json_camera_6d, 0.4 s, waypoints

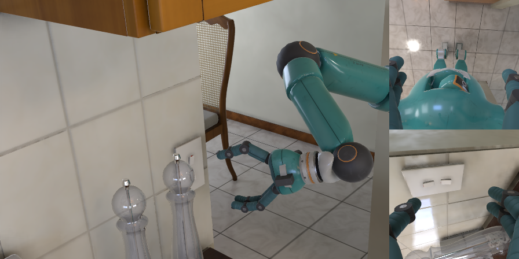R 75 98 1019, -88 17 45, 32 90 29, 90, tips 0 -54 145, 12 53 147, -12 53 147. L 496 -24 916, 8 91 41, -70 -24 67, 126, tips 0 75 145, 12 -74 147, -12 -74 147. Camera 1624, -8 -91 -41
{"right": {"position": [0.075, 0.098, 1.019], "rotation": [0.358, -0.396, 0.846, 0.320, 0.903, 0.287], "gripper": 0.090, "thumb": [0.000, -0.054, 0.145], "index": [0.012, 0.053, 0.147], "middle": [-0.012, 0.053, 0.147]}, "left": {"position": [0.496, -0.024, 0.916], "rotation": [-0.711, 0.338, -0.616, -0.698, -0.239, 0.675], "gripper": 0.126, "thumb": [0.000, 0.075, 0.145], "index": [0.012, -0.074, 0.147], "middle": [-0.012, -0.074, 0.147]}}

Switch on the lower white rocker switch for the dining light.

{"right": {"position": [0.069, 0.098, 1.012], "rotation": [0.356, -0.410, 0.840, 0.290, 0.903, 0.318], "gripper": 0.090, "thumb": [0.000, -0.054, 0.145], "index": [0.012, 0.053, 0.147], "middle": [-0.012, 0.053, 0.147]}, "left": {"position": [0.497, -0.025, 0.916], "rotation": [-0.712, 0.336, -0.617, -0.698, -0.240, 0.675], "gripper": 0.126, "thumb": [0.000, 0.075, 0.145], "index": [0.012, -0.074, 0.147], "middle": [-0.012, -0.074, 0.147]}}
